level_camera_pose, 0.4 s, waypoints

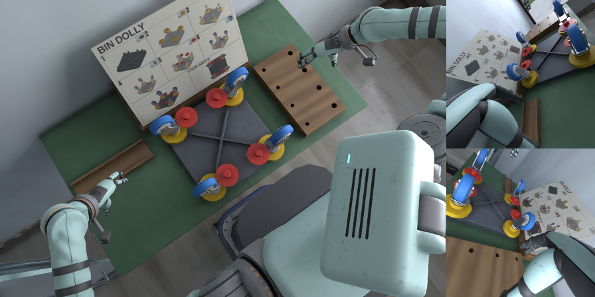R 284 901 509, 0 100 0, -100 0 1, 81, tips 13 -11 103, 21 89 104, 6 89 105. L -284 899 118, 0 100 0, -35 0 -94, 81, tips 13 11 103, 20 -86 105, 6 -90 105. Base. Camera 1089, 0 96 26, 100 0 0
R571725377500600500400500501081t500500500i500500500m500500500 L429725279500600500465500406081t500500500i500500500m500500500 B500500500

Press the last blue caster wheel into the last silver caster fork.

done
